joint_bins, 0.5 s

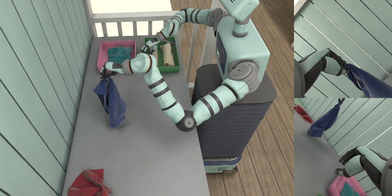R joints 40 63 -33 136 51 -74 72, 477 -155 186, 36 16 -92, 84 37 39, 22, tips 13 22 105, 18 56 106, 3 57 106. L joints 65 41 -17 99 52 -89 59, 662 198 363, 55 -5 -83, -83 8 -55, 0, tips 12 -31 105, 18 -42 105, 3 -40 107. Torso joints 238. Base. Camera 483 920 1067, 0 -65 -76, -100 2 -2

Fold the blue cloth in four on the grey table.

127 129 128 129 127 141 116 71 128 128 128 128 128 128 128 128 128 154 119 125 129 157 98 137 0 128 128 128 128 128 128 128 128 128 128 128 128 128
